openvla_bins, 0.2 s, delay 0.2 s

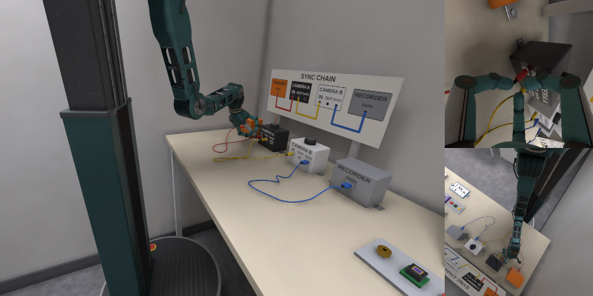R 161 -69 1003, 68 65 33, 67 -37 -64, 20, tips 0 -19 137, 15 9 136, -16 9 137. Base. Camera 377, 4 -92 -38

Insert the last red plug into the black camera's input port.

126 126 127 128 128 128 36 128 128 128 128 128 128 128 128 128 128 128 128
